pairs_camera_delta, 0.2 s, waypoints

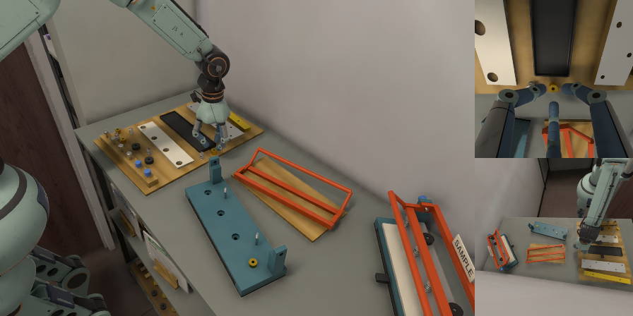R -70 -46 954, -2 78 63, 98 -11 17, 29, tips 0 -22 146, 20 11 147, -19 11 146. Base. Camera 614, 3 -78 -63

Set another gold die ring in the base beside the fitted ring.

position x=-1 y=+7 z=+4 grip=-1 thumb thumb_x=+0 thumb_y=+0 thumb_z=+0 index index_x=+0 index_y=+0 index_z=+0 middle middle_x=+0 middle_y=+0 middle_z=+0 | base forward=+0 left=+0 turn_left=+0.0
